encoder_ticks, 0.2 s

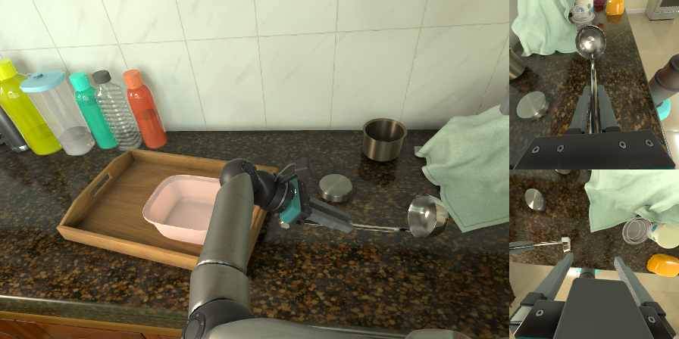R joints 110 16 -95 72 -72 97 -124, 462 -26 314, 0 0 -100, 0 -100 0, 80. L joints 20 51 -14 78 107 -86 95, 403 246 97, 10 -81 -58, -99 -13 0, 14. Torso joints 301. Camera -19 311 609, 73 17 -66, 14 -99 -10
3304,2228,969,2862,1233,3151,639,80,2281,2633,1889,2931,3265,1067,3133,14,301

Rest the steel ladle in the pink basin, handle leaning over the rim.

3304,2229,969,2863,1233,3151,639,80,2279,2644,1893,2940,3266,1067,3144,8,301
